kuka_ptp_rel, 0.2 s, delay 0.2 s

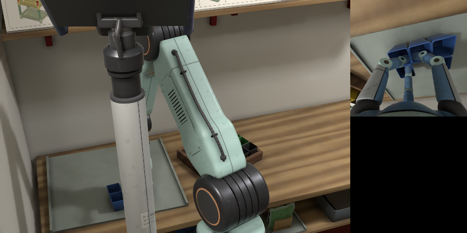R joints -9 35 121 -2 18 -30, 403 69 49, 1 1 -100, 75 66 2, 11, tips 0 -6 145, 15 8 146, -15 8 146. Torso joints 306. Base. Camera -593 375 996, 77 -33 -55, -40 -92 -1

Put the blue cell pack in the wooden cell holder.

PTP_REL {A1 -0.04, A2 -3.11, A3 0.39, A4 0.21, A5 2.72, A6 -0.19}
GRIP(0.1)
SET_thumb({thumb_x 0.0, thumb_y -1.3, thumb_z 0.8})
SET_index({index_x 1.8, index_y 0.9, index_z 0.9})
SET_middle({middle_x -1.4, middle_y 0.9, middle_z 0.8})
